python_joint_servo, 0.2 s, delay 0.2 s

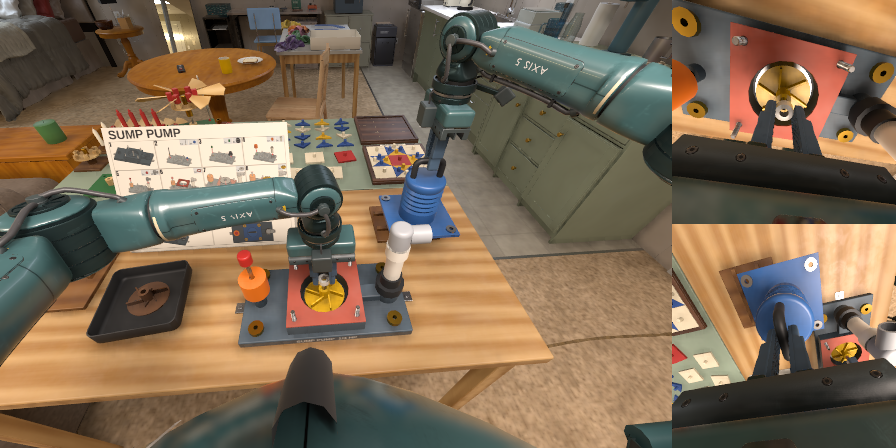R joints 97 34 -89 67 -86 96 -56, 576 -235 251, 0 1 -100, -100 0 0, 12. L joints 76 14 -88 94 -104 88 -101, 422 -7 98, 0 -1 -100, -1 -100 1, 21. Torso joints 434. Base. Camera 113 -7 545, 71 -6 -70, -8 -100 0
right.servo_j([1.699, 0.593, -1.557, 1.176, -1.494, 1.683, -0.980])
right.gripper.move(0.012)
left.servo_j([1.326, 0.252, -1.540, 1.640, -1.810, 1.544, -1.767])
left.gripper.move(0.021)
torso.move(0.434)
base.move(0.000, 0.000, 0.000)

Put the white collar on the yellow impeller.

right.servo_j([1.706, 0.595, -1.554, 1.182, -1.491, 1.690, -0.976])
right.gripper.move(0.000)
left.servo_j([1.283, 0.250, -1.549, 1.625, -1.854, 1.523, -1.775])
left.gripper.move(0.013)
torso.move(0.435)
